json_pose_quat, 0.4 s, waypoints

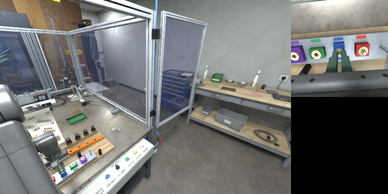R 514 -37 62, 0 0 -100, 0 100 0, 8. Base. Camera -107 -68 707, 61 -67 -42, -74 -67 0
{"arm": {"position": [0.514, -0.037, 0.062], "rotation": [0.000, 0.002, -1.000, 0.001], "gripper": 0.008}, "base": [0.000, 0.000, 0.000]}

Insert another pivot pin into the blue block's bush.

{"arm": {"position": [0.514, -0.037, 0.061], "rotation": [0.001, 0.002, -1.000, 0.000], "gripper": 0.018}}
